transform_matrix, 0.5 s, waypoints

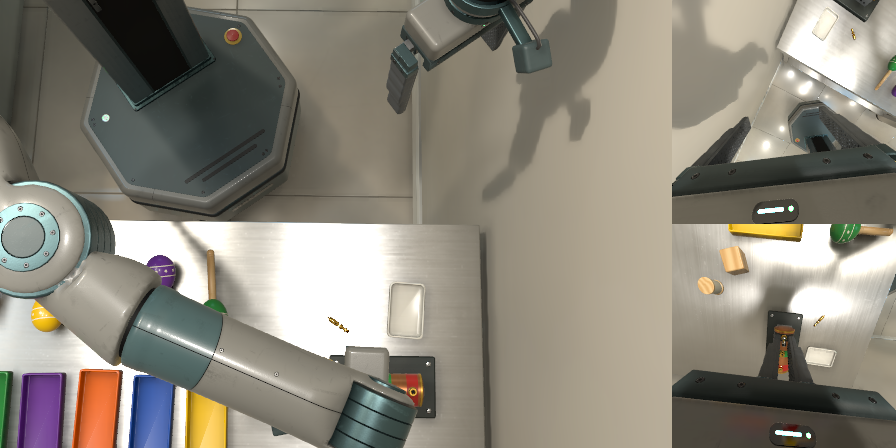R 804 -41 117, 0 0 -100, -79 61 0, 14. L 544 259 280, 0 0 -100, 0 -100 0, 128. Camera 717 -18 963, -14 10 -99, 57 82 0
right matrix: -0.615 -0.789 0.000 0.804 -0.789 0.615 0.000 -0.041 0.000 0.000 -1.000 0.117; gripper: 0.014
left matrix: 1.000 0.000 -0.001 0.544 0.000 -1.000 -0.002 0.259 -0.001 0.002 -1.000 0.280; gripper: 0.128

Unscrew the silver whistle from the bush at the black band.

right matrix: -0.719 -0.695 0.003 0.804 -0.695 0.719 0.005 -0.041 -0.006 0.002 -1.000 0.117; gripper: 0.002
left matrix: 1.000 0.000 0.000 0.544 0.000 -1.000 -0.001 0.260 0.000 0.001 -1.000 0.280
